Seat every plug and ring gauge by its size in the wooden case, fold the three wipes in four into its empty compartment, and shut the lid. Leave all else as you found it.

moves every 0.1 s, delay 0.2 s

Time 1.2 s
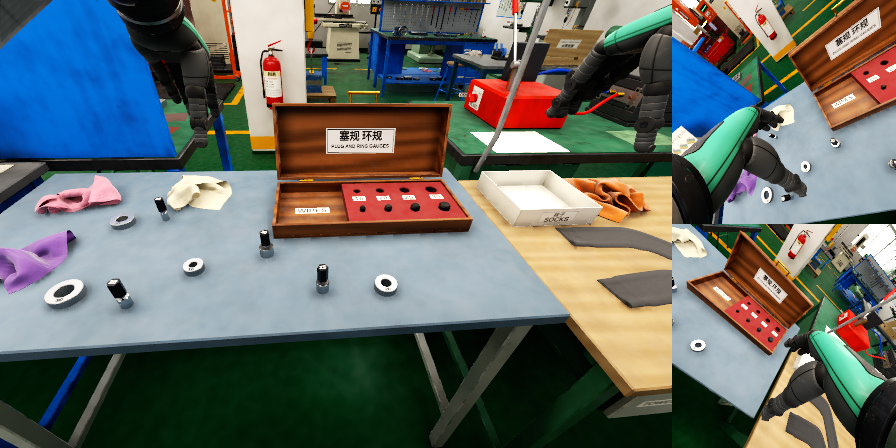C537 R582527337500600500478500598096t515488623i521606624m504606625r487607622l472604602e623535261 L458535350500600500522500402096t515512623i521394624m504394625r487393622l472396602e413532273 E487530

hold
E510501
E535504
E566508
E589511
E593511
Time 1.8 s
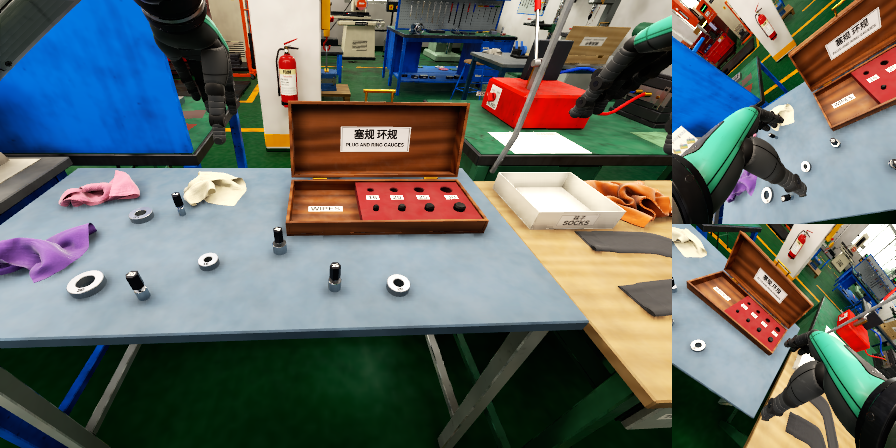C538 R590527330500600500486500599096t515488623i521606624m504606625r487607622l472604602e626534252 L468535353500600500514500401096t515512623i521394624m504394625r487393622l472396602e417532280 E491530

E576509
hold
hold
hold
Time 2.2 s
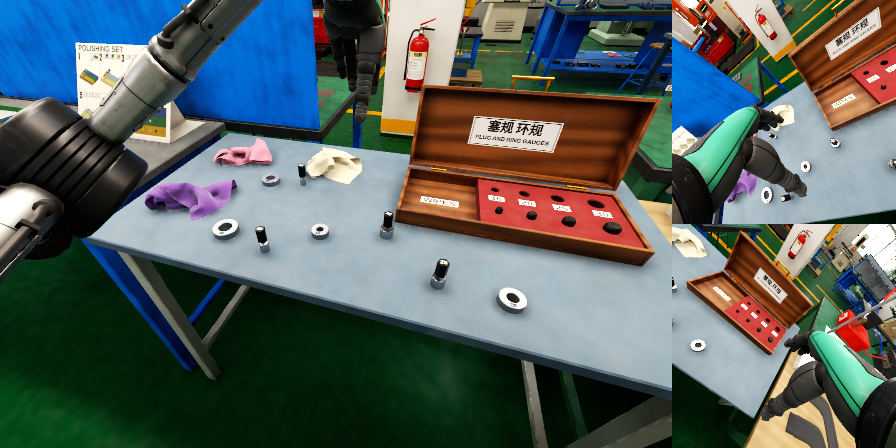C540 R622526292500600500522500598096t515488623i521606624m504606625r487607622l472604602e628533206 L516534357500600500478500402096t515512623i521394624m504394625r487393622l472396602e443531306 E512533

hold
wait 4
Ri501500500r500495501
Rm501500500r500472499l501485506
Ri502500500m502500500r501440477l505454502
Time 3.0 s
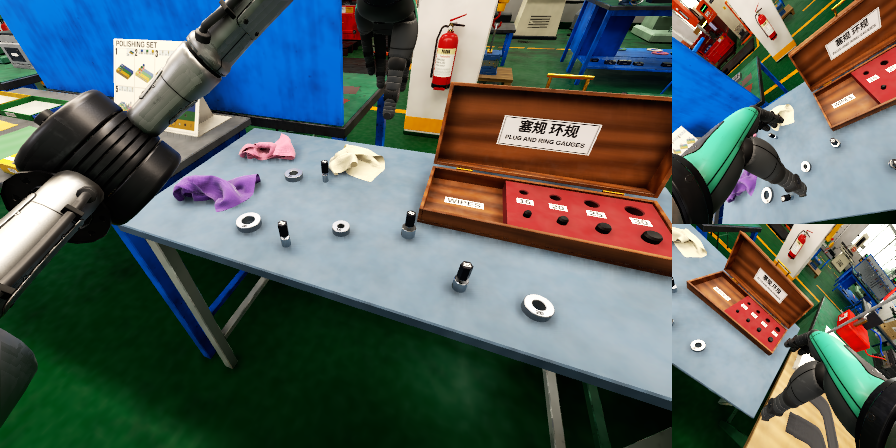C541 R625526287500600500526500597096t515488623i521606624m504606625r487607622l472604602e627533201 L522534356500600500474500403096t515512623i521394624m504394625r487393622l472396602e446531309 E515533

Rm502500500r502443452l507438477
Rr506470449l506455454
Rr502494471l504484459
Rr500500490
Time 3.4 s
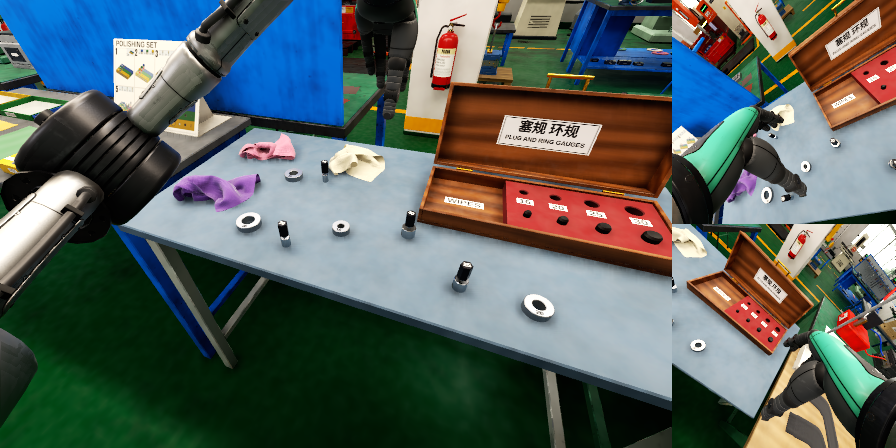C541 R625526287500600500526500597096t515488623i523605624m506606625r489546597l474555602e627533201 L522534356500600500474500403096t515512623i521394624m504394625r487393622l472396602e446531309 E515533

Rr500500497l501500495
Rl501501498
Li501500500r500505501
Lm501500500r500528499l501515506
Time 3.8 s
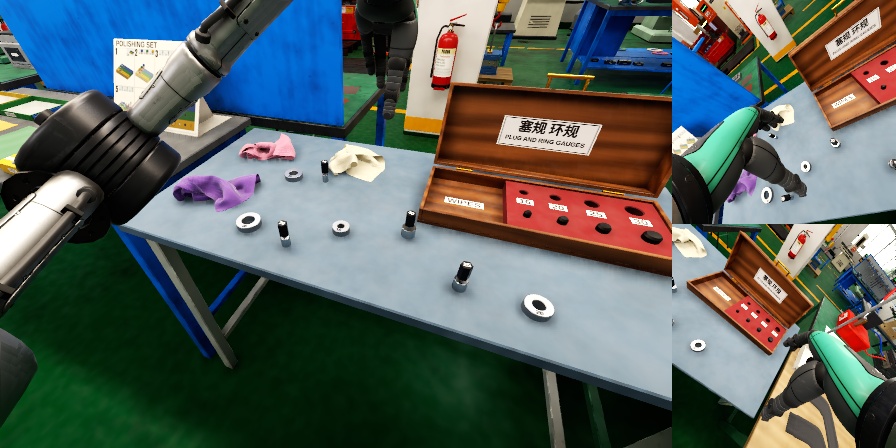C541 R625526287500600500526500597096t515488623i523606624m506606625r490540567l479538561e627533201 L522534356500600500474500403096t515512623i521394624m504394625r487393622l472396602e446531309 E515533

Li502500500m502500500r501559478l505546502
Lr502557452l507562477
Lr503531449l505545453
Lr501507469l502516461
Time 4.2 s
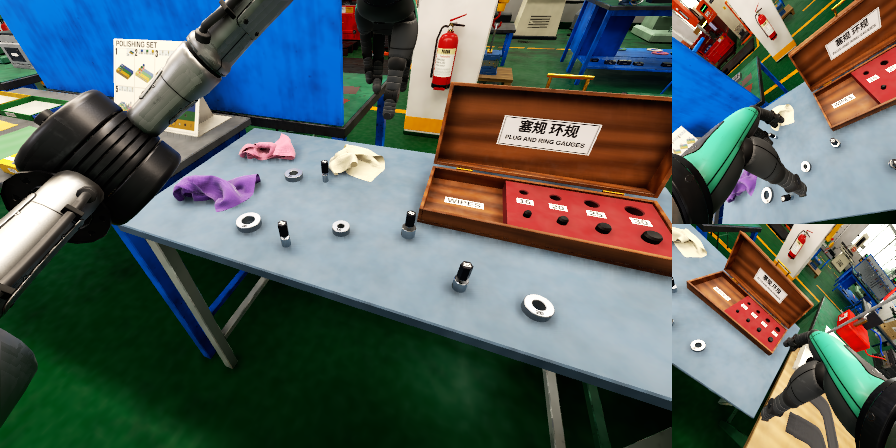C541 R625526287500600500526500597096t515488623i523606624m506606625r490540567l479539560e627533201 L522534356500600500474500403096t515512623i523395624m505394625r487443609l475431608e446531309 E515533

Ll500500480
Ll501500496
R499501501t500504501i500493501m500496500 L499501500t500496501i500507501m500504500r500500499l501500497
R496505502t500510501i500487501m500490500 L498504501500501500500t500490501i500513501m500510500
